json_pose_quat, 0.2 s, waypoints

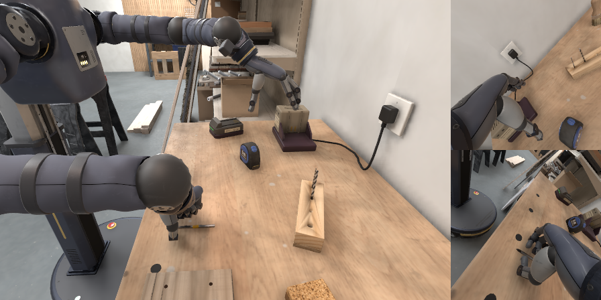R 415 -420 885, 0 0 -100, 0 100 0, 9, tips 18 30 106, 18 64 108, 6 44 74, -10 40 66, -21 39 59. L 659 -165 1051, 14 -4 -99, -95 29 -14, 96, tips 15 12 123, 21 -106 124, 4 -106 125, -13 -107 122, -28 -104 102. Camera 498 -781 1269, 4 87 -49, 100 -5 -1
{"right": {"position": [0.415, -0.420, 0.885], "rotation": [0.000, -0.001, -1.000, -0.002], "gripper": 0.009, "thumb": [0.018, 0.030, 0.106], "index": [0.018, 0.064, 0.108], "middle": [0.006, 0.044, 0.074], "ring": [-0.010, 0.040, 0.066], "little": [-0.021, 0.039, 0.059]}, "left": {"position": [0.659, -0.165, 1.051], "rotation": [0.043, -0.595, 0.801, -0.056], "gripper": 0.096, "thumb": [0.015, 0.012, 0.123], "index": [0.021, -0.106, 0.124], "middle": [0.004, -0.106, 0.125], "ring": [-0.013, -0.107, 0.122], "little": [-0.028, -0.104, 0.102]}}

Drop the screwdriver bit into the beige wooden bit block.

{"right": {"position": [0.415, -0.421, 0.870], "rotation": [0.002, -0.005, -1.000, -0.005]}}
